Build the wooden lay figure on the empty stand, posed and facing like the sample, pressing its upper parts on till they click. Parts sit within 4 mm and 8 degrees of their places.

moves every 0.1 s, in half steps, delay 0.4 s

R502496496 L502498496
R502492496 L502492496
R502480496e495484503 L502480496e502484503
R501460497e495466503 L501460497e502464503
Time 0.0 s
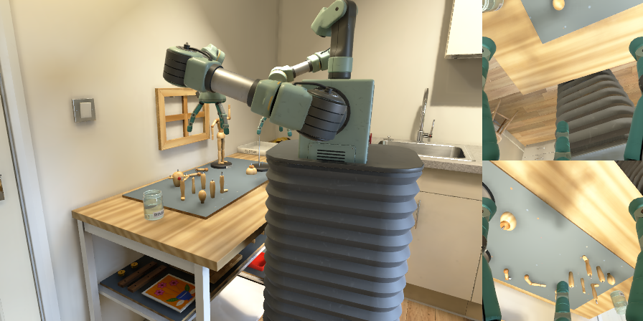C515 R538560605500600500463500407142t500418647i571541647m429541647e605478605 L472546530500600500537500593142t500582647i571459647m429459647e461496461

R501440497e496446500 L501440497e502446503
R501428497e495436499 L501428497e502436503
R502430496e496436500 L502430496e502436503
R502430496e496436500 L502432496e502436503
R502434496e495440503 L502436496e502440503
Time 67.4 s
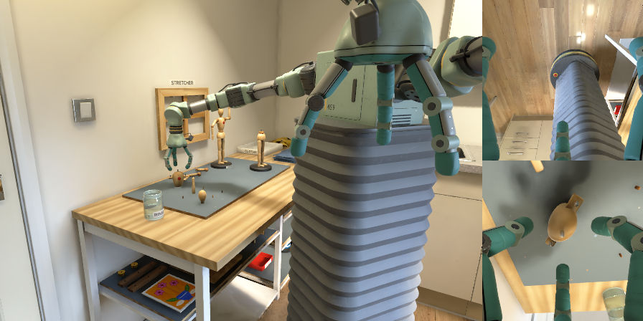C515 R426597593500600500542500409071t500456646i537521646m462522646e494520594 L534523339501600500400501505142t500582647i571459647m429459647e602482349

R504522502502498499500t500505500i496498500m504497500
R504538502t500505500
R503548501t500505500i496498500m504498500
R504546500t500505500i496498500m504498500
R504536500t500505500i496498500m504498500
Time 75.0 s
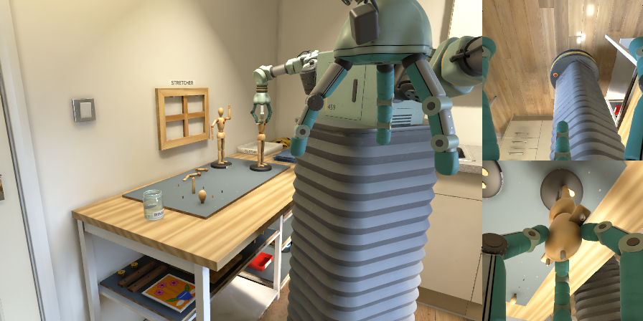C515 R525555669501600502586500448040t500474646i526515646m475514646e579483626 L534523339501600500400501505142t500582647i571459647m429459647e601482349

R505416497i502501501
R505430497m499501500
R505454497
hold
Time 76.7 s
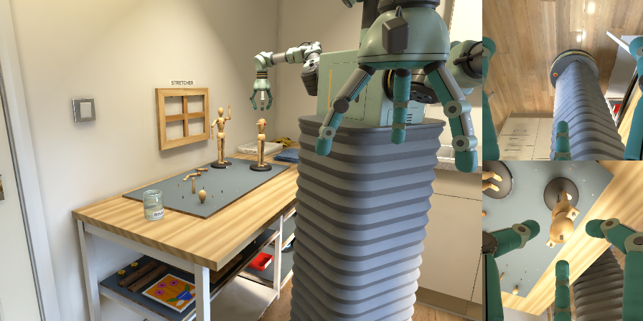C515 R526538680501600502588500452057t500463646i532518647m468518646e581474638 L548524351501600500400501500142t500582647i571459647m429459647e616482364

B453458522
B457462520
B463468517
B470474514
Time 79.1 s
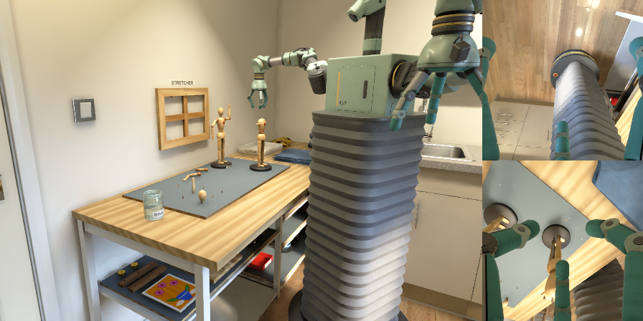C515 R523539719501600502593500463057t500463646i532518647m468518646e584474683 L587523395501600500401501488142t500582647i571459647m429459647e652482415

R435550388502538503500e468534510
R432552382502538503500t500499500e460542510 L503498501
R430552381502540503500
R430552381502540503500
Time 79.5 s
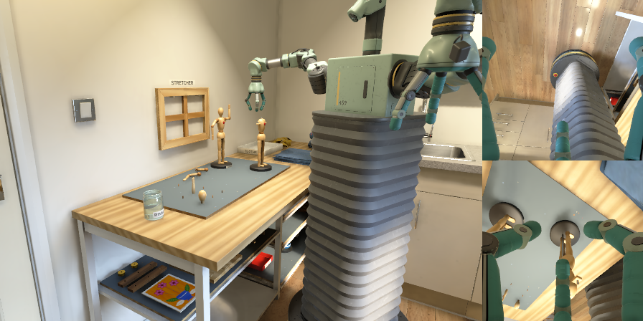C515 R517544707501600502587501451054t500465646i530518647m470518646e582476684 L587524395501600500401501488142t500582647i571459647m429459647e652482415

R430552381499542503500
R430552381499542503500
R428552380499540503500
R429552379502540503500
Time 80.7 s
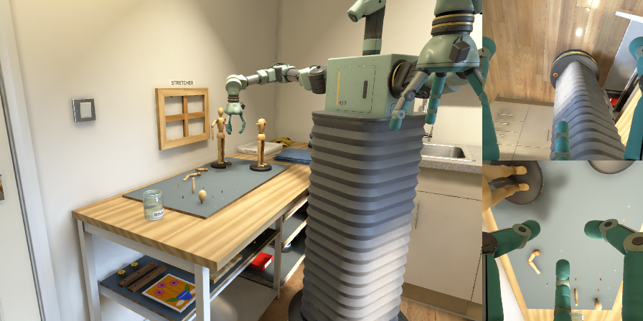C515 R485569653500600505542505409055t500464646i530518647m469518646e547495680 L587524395501600500401501488142t500582647i571459647m429459647e652482415

R413598468500542504500
R416608504502538503500
R420610530502536503500
R424604548502530503500
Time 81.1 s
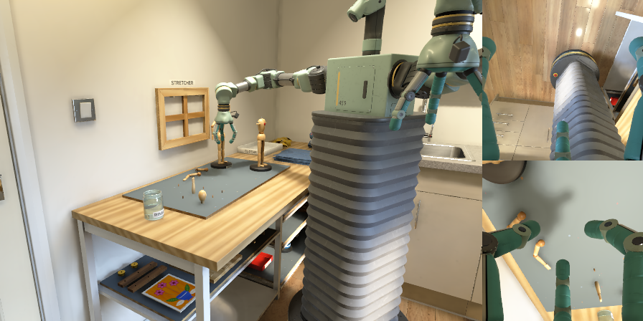C515 R474578639500600506524506403055t500464646i530518647m469518646e535501673 L587524395501600500401501488142t500582647i571459647m429459647e652482415

R429594557500524504500
R437578562500516504500
R445562564
R455546560
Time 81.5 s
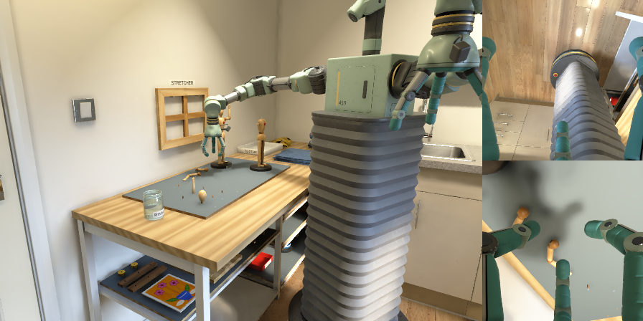C515 R459597639500600507501507400055t500464646i530518647m469518646e520512661 L587524395501600500401501488142t500582647i571459647m429459647e652482415

R464532552501502502500
R477518535
R489508521
hold
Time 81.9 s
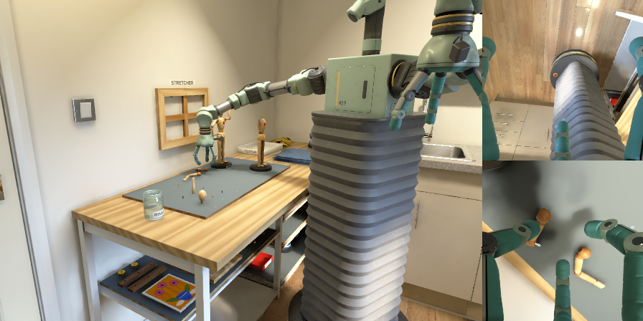C515 R450608648499600506494506400055t500464646i530518647m469518646e514520653 L587524395501600500401501488142t500582647i571459647m429459647e652482416

hold
hold
hold
R502506499t500504500i497498500m503498500
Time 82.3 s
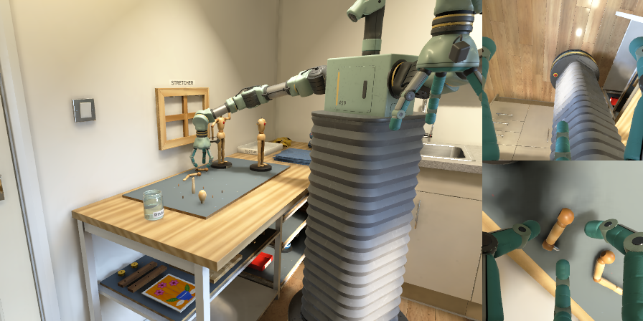C515 R446611652499600507494507400055t500464646i530518647m469518646e512523649 L587524395501600500401501488142t500582647i571459647m429459647e652482416

R502516499i496497500m504498500
R500530500t500504500i496497500m504498500
R500536500t500504500i496497500m504498500
R503536501t500504500i496498500m504498500
R503528501t500504500i496498500m504498500
R503516501t500504500i496498500m504498500
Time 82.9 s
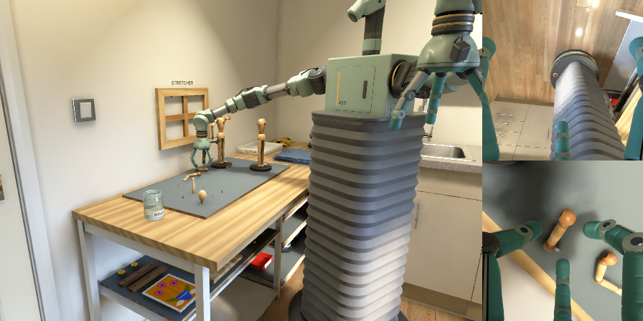C515 R446612653499600507494507400049t500467646i528516647m472516646e512525647 L587524395501600500401501488142t500582647i571459647m429459647e652482416

Rt500504500i496498500m503497500
Rt500504500i496498500m503497500
Rt500504500i496497500m504498500
Rt500504500i495497500m504498500
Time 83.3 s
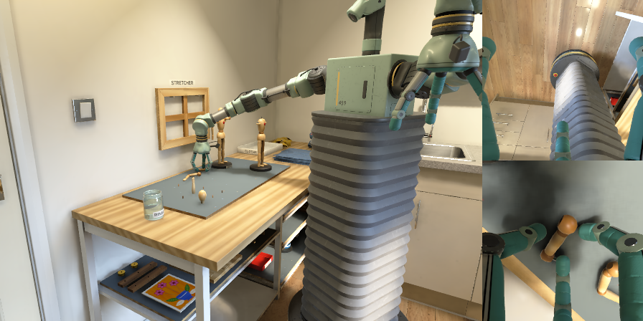C515 R446618653499600507494507400039t500472646i523513647m477514646e511529644 L587524395501600500401501488142t500582647i571459647m429459647e652482416

Rt500504500i495497499m504498500
Rt500504500i495497499m504498500
Rt500504500i495497499m504498500
Rt500499500i496498500m504498500
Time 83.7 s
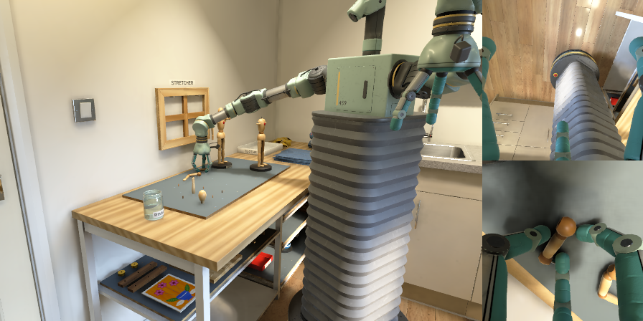C515 R446618653499600507494507400031t500477646i521512647m480511646e510529644 L587524395501600500401501488142t500582647i571459647m429459647e652482416

Ri499500500m504497500
Rm504497500
R503498501m504497500
R505482497m505497500
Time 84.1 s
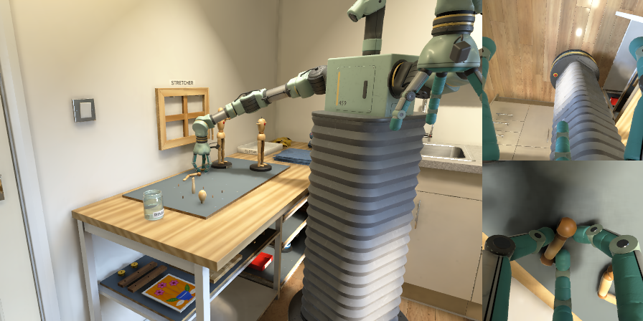C515 R446618653499600507494507400022t500481647i518510647m485509647e510529644 L587524395501600500401501488142t500582647i571459647m429459647e652482415

R508464490i499499500m501499499
R519444474t500505498i495497498m504497497
R537432457t500508497i491495496m507495495e522434557
R554424439t500508497i491495496e531432563
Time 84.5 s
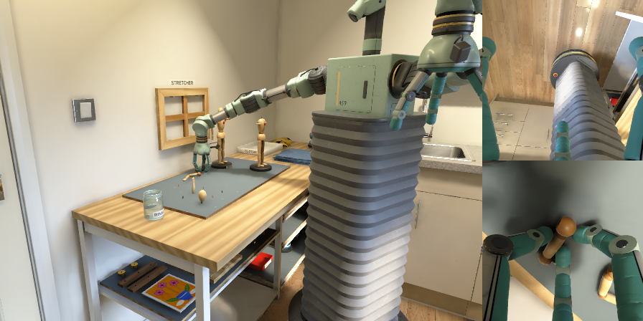C515 R446618653499600507494507400020t500479647i518510647m489507647e511529644 L587524395501600500401501488142t500582647i571459647m429459647e652482416

R567422434m507494495
R583424432t500507497i497497498m506494496
R592424433
R601424435
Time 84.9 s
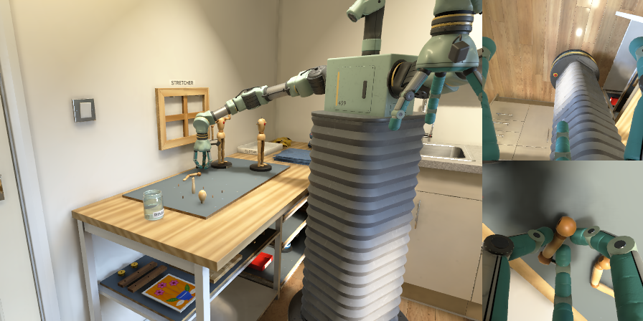C515 R448612650499600507494507400015t500480646i514509645m492506645e513523650 L587523395501600500401501488142t500582647i571459647m429459647e652482416

R603424435
R603426438
R596432442
R582442453
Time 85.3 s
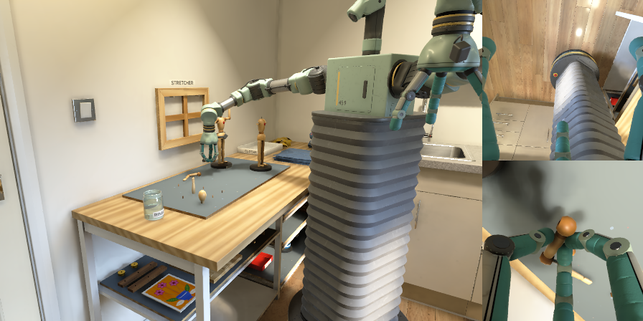C515 R461600639498600507494507400009t500481646i509506643m495506644e522511663 L587524395501600500401501488142t500582647i571459647m429459647e652482415

R563454465
R540470478m503494497
hold
hold
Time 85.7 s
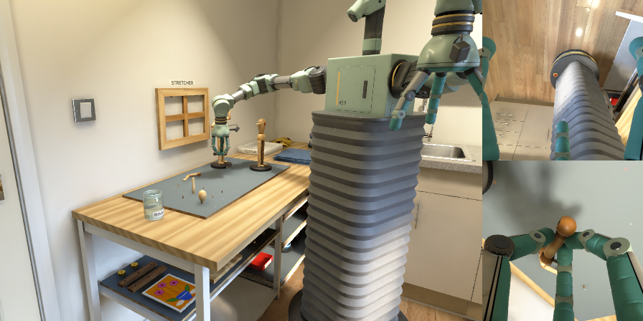C515 R476589630498600507494507400009t500481646i509506643m495506644e528506669 L587524395501600500401501488142t500582647i571459647m429459647e652482415

hold
hold
hold
B502504493
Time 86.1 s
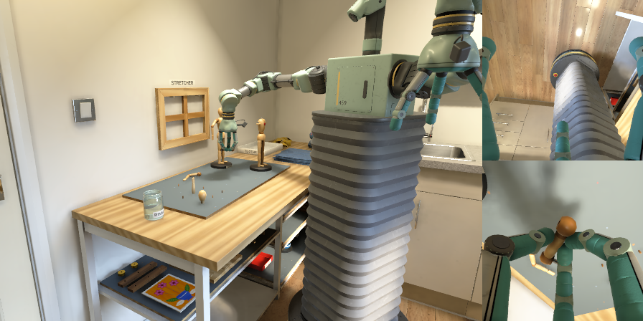C515 R482584626499600507494507400009t500481646i509506643m495506644e530504670 L587524395501600500401501488142t500582647i571459647m429459647e652482415

B507511482
B512520468
B518527456
B522534445
B526540436
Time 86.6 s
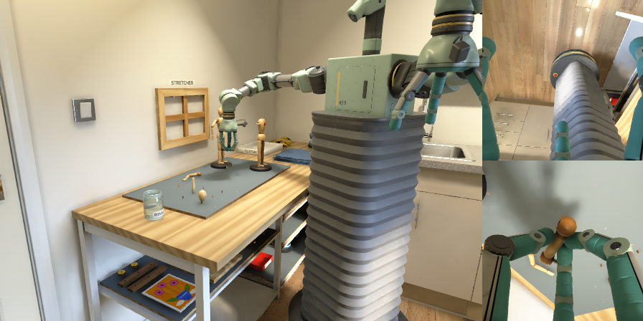C515 R483585627499600507493507400009t500481646i509506643m495506644e533504670 L585523395501600500401501489142t500582647i571459647m429459647e649482413

B529544428
B532546423
Rt500508497i499497499m502493498 B533547420
R501500502 B533547420
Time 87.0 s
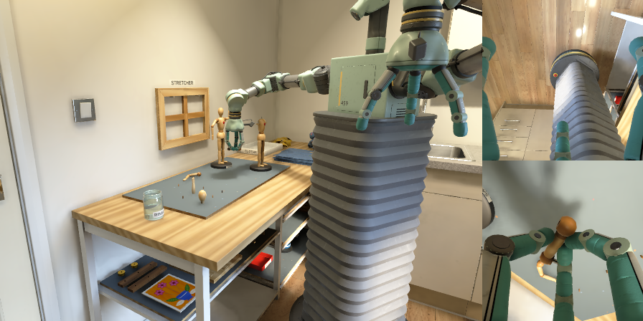C515 R493584631500600507480507402009t500481646i509506643m495506644e550505666 L563524386501600500400501502142t500582647i571459647m429459647e627482394

B532546422
B530544427
B526540434
B523535443
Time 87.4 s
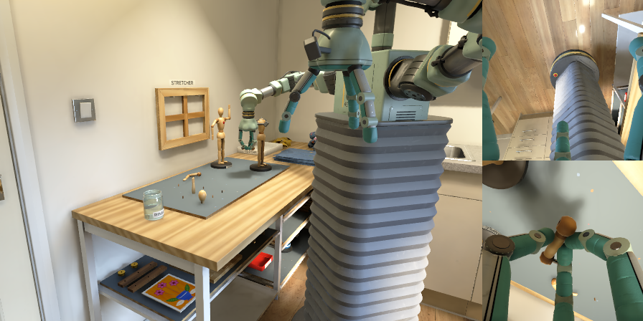C515 R511584634501600507458507409009t500481646i509506643m495506644e575505656 L526524380501600500403501525142t500582647i571459647m429459647e588482374

R505500504500500500500 B518528453
B514521465
Rt500507497i498498499m505495496 B508513478
hold
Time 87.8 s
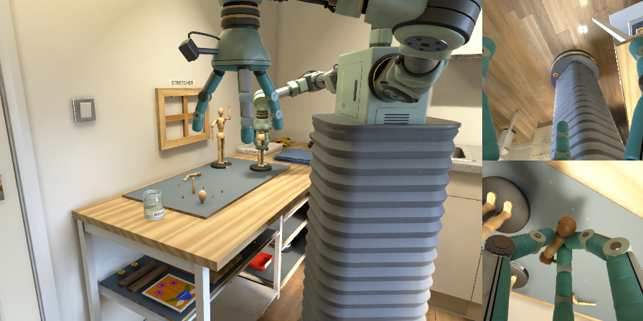C515 R526584633503600507442507419009t500481646i509506643m494506645e590504646 L493524381501600500409501542142t500582647i571459647m429459647e560482365

hold
hold
hold
hold
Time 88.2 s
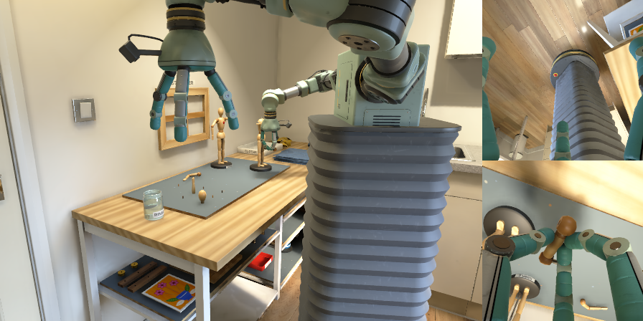C515 R535584632504600506434507425009t500481646i509506643m495506644e600504637 L474524385501600500414501552142t500582647i571459647m429459647e539482361

hold
hold
hold
hold
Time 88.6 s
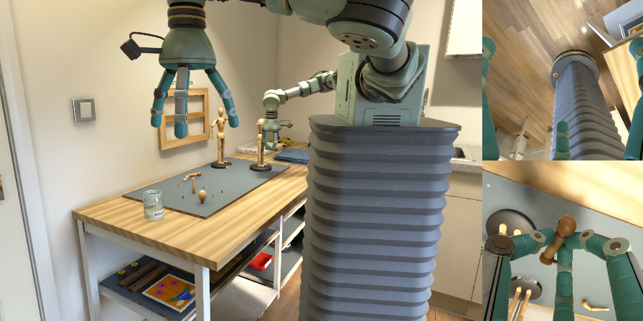C515 R536585633503600506434507425009t500481646i509506643m495506644e600504637 L476523386500600499414501552142t500582647i571459647m429459647e539482361

hold
hold
hold
hold
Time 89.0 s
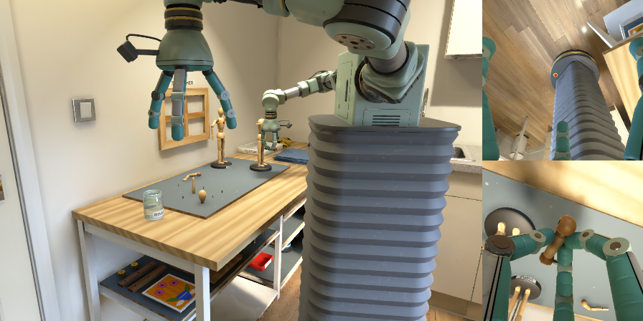C515 R535585632504600506434507425009t500481646i509506643m495506644e600505637 L475524385501600499414501552142t500582647i571459647m429459647e539482361

R502496499498502501500
R503492501496508509500
R503484505491520520500
R506476510481534535500
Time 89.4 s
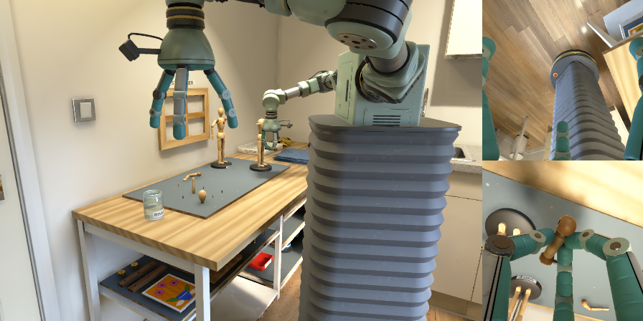C515 R535585632504600506434507425009t500481646i509506643m495506644e600505637 L475523385500600499414501552142t500582647i571459647m429459647e539482361

R508468514472548547500
R511460522468558559500
R509452527466564567500
R513444537470566574500e629476462
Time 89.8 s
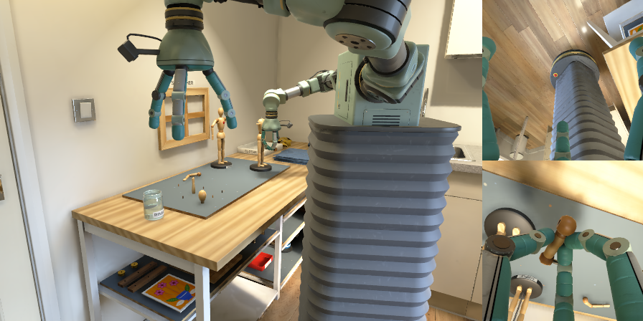C515 R535584632499600504430502429009t500481646i509506643m495506644e604502637 L475524385501600499414501552142t500582647i571459647m429459647e539482361

R514438547475566578500e629490455
R517432560481566581500e630506448
R521428569487564583500e626524442
R525422581497564584500e615540440
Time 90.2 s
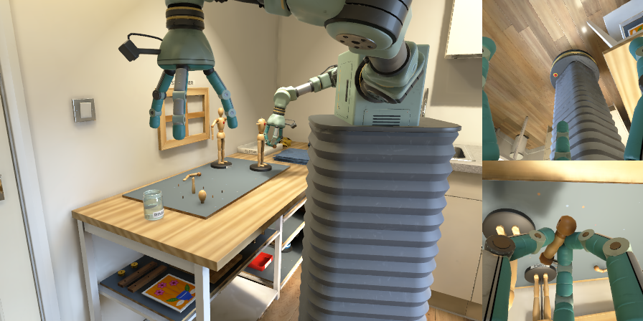C515 R535578635469595492417469454009t500481646i509506643m495506644e621496634 L475523385500600499414501552142t500582647i571459647m429459647e539482361

R525420588502562581500
R523432577505550567500e567536460
R519444559507536550500e551554465 Le497504502
R514456543506526536500e548594459
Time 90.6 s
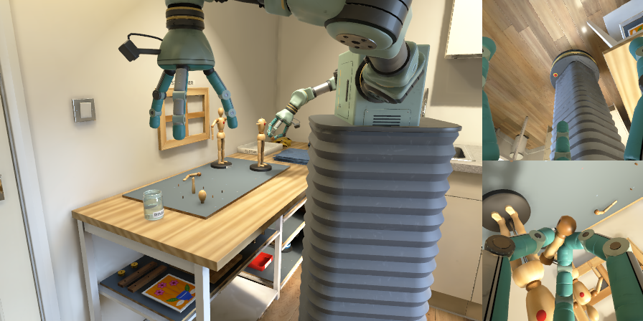C515 R536568644432573500427432487009t500481646i509506643m495506644e641498626 L475524385501600499414501552142t500582647i571459647m429459647e539482361

R512464535506522529500e541618456
R510470532506520525500e528626457
R511472531506520525500e515622458
R511468538506522529500e502640452
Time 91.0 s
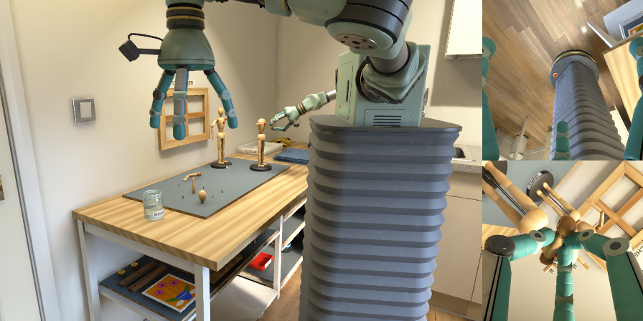C515 R538557656414546521453412502009t500481646i509506643m495506644e651506619 L475524385500600499414501552142t500582647i571459647m429459647e539482362

R514460550507528538500e484666442
R514452562508534544500e458690434
R502464569508536544500e424690443
R480486575506532541500e391674458
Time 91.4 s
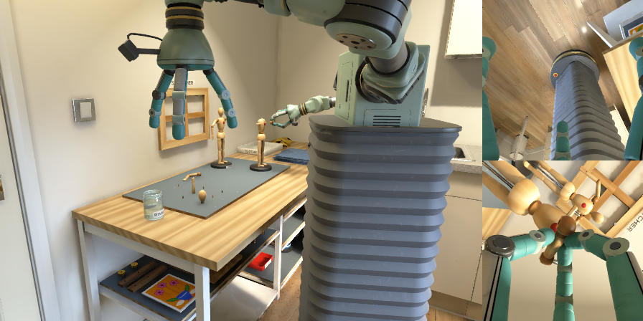C515 R539553661411535530464407504009t500481646i509506643m495506644e655520614 L475523385500600499414501552142t500582647i571459647m429459647e539482362

R464510568504524530500e383636477
R456524555e400590493
R465524535
hold
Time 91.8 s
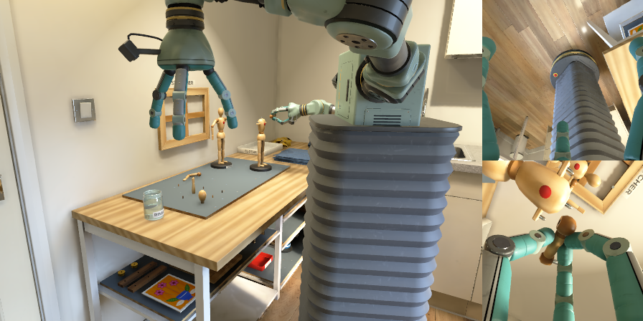C515 R541546672413513547488401504009t500481646i509506643m495506644e647552604 L475524385500600499414501552142t500582647i571459647m429459647e539482362

hold
hold
hold
hold
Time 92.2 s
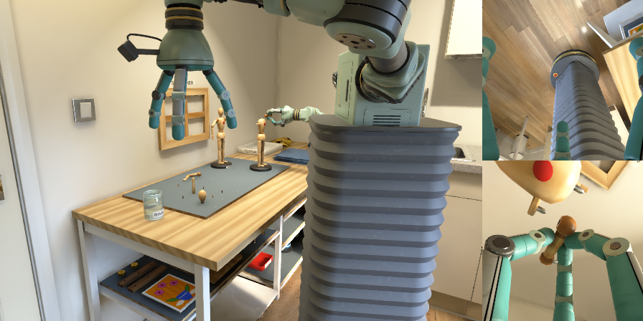C515 R534549680416503554498400504009t500481646i509506643m495506644e635563603 L475524385501600499414501552142t500582647i571459647m429459647e539482362

hold
hold
R503498501
R503498501
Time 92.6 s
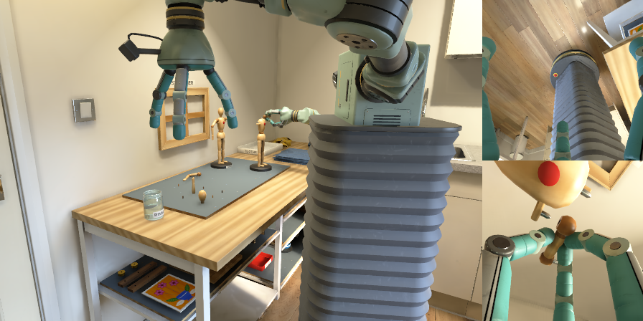C515 R534549680416503554498400503009t500481646i509506643m495506644e634563603 L475523385500600499414501552142t500582647i571459647m429459647e539482361

hold
R503498501
hold
hold
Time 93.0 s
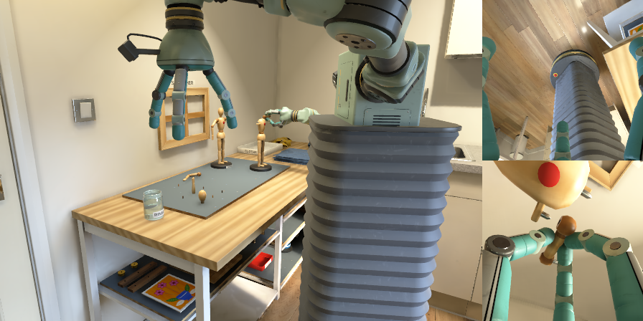C515 R534549680416503554498400504009t500481646i509506643m495506644e634563603 L475524385501600499414501552142t500582647i571459647m429459647e539482362

R502500499501500502500
R503502498
R503506498502498503500
R503510498
R503514501
R503516501500500500500
R503518501
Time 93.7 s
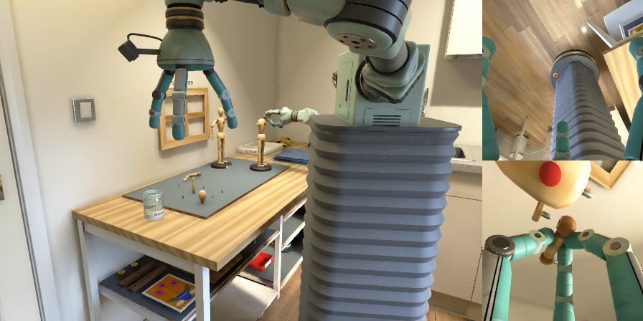C515 R534549681416503554499400503009t500481646i509506643m495506644e635563603 L475524385500600499414501552142t500582647i571459647m429459647e539482361

R502516499
hold
hold
R503500501
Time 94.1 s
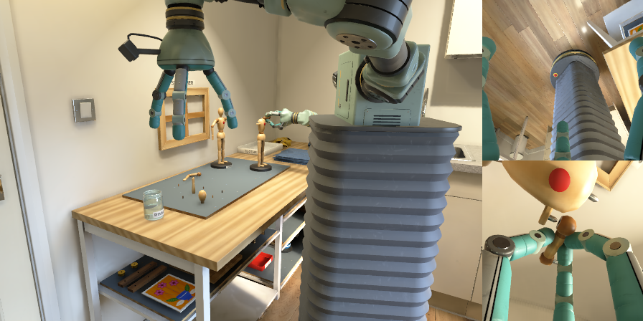C515 R534552681416502554500400503009t500481646i509506643m495506644e636562603 L475524385500600499414501552142t500582647i571459647m429459647e539482361

hold
hold
hold
R502498499m504494497
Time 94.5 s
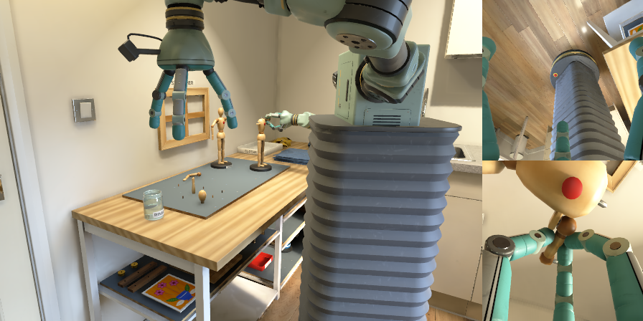C515 R534554680416502554500400503009t500481646i509506643m495506644e636562603 L475524385500600499414501552142t500582647i571459647m429459647e539482361

Rt500504498i501500500m499497499
R502498496t500498500i508504503m490503502
R501498495t500494500i512506503m484506502
Rt500494500i513506503m484506502
R502496496i511505502m489505501
R516494488i505502501m495502501
R534494479i501500500m499501500
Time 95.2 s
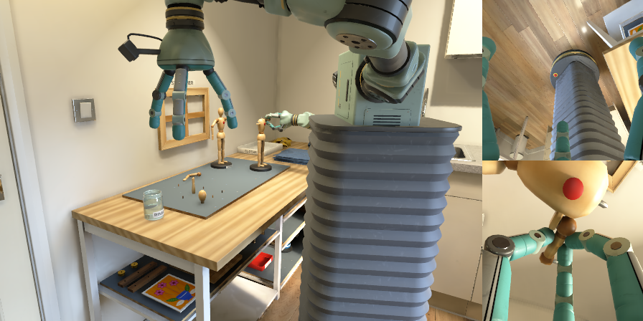C515 R534554680416502554499400503011t500481646i510507643m493507644e636562603 L475524385500600499414501552142t500582647i571459647m429459647e539482361

R554494465499498498500i499499500e555486471
R565490456496494493500e573466474
R553478461489482474500e585408517
R532466471481470453500i499500500e577344566
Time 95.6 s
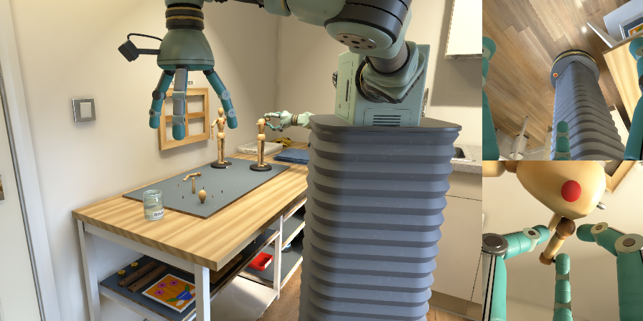C515 R534553679416502554500400503036t500475646i523513647m478513646e637563601 L475524385501600499414501552142t500582647i571459647m429459647e539482361

R502456485474458434500e545294610
R480454494472450423500e499280629
R466456497477442418500e451296628
R460458499484436419500e411320619
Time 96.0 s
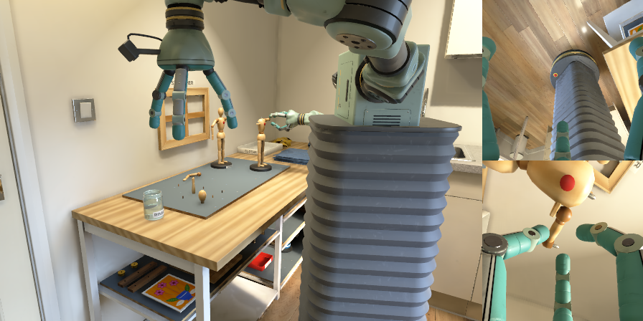C515 R542553674415506552496400505035t500475646i522512646m478513646e646559599 L475524385500600499414501552142t500582647i571459647m429459647e539482361

R458458497496432423500e389350602
R461460498508426428500e374382585
R464464498516422434500
R467468499524420439500
